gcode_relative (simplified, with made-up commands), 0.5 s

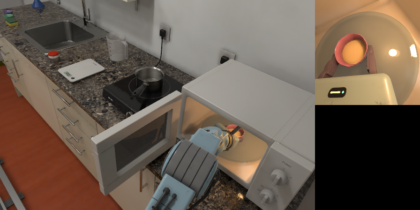R 834 130 72, 88 -17 -45, -18 -98 0, 66. Base. Camera 132 -97 751, 56 54 -63, 72 -69 5

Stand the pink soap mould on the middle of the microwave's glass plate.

G91 G1 X0.0 Y0.0 Z0.0 A0.0 B0.0 C0.0 S72.0
